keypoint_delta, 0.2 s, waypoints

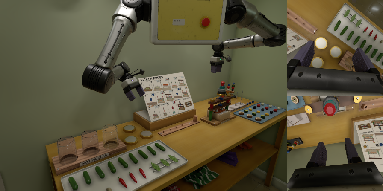R 530 234 1312, 0 100 0, -83 0 -56, 46. L -35 315 966, 52 79 -32, -50 -2 -86, 94. Base. Camera 594, 0 31 95, 100 0 0

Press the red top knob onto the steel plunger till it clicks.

done
